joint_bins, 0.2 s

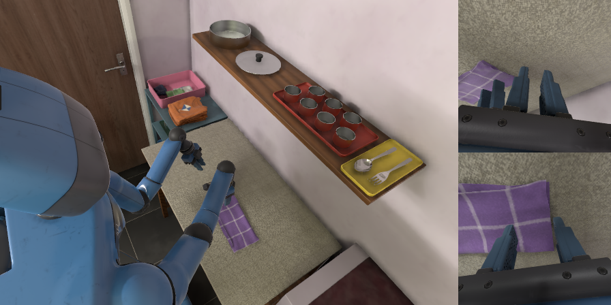R joints -40 44 50 -1 -95 42, 542 163 57, 1 -2 -100, 4 100 -2, 52. L joints 27 12 112 24 -109 -73, 517 340 128, 37 -25 -90, 80 57 17, 20. Torso joints 664. Base. Camera 127 -370 1147, 41 52 -75, 83 -55 7

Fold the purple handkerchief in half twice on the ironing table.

126 137 105 129 140 143 142 132 128 128 133 128 132 53 128 128 128 128
